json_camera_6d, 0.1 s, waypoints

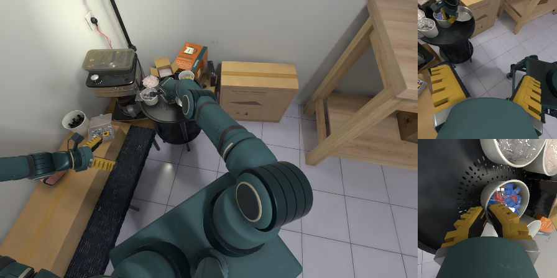R -216 -231 1088, -14 7 99, -31 -95 2, 2. L -369 49 712, 64 -15 75, 61 69 -39, 87. Camera 1395, 0 -46 -89
{"right": {"position": [-0.216, -0.231, 1.088], "rotation": [-0.941, 0.299, -0.158, -0.306, -0.952, 0.021], "gripper": 0.002}, "left": {"position": [-0.369, 0.049, 0.712], "rotation": [0.460, -0.711, -0.532, 0.614, 0.687, -0.388], "gripper": 0.087}}

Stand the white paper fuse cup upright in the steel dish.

{"right": {"position": [-0.216, -0.231, 1.087], "rotation": [-0.941, 0.294, -0.164, -0.303, -0.953, 0.030], "gripper": 0.000}, "left": {"position": [-0.370, 0.049, 0.713], "rotation": [0.460, -0.711, -0.531, 0.614, 0.687, -0.388], "gripper": 0.087}}
